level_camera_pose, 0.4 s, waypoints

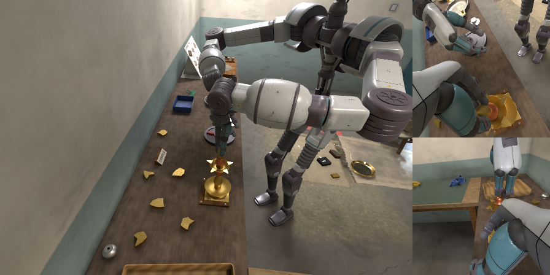R 156 616 868, 57 81 -18, -31 0 -95, 29, tips 21 24 153, 22 92 155, 9 54 93. L 82 579 676, 0 93 -37, 3 -37 -93, 21, tips 21 -33 153, 33 -74 154, 9 -75 154. Base. Camera 839, 2 61 79, 100 -4 0
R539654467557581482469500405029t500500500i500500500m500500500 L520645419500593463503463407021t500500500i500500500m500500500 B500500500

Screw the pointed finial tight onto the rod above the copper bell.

R539654467557581483470501405029i499501499 L521645418471593477428463441006t501487497i499506498m500506497
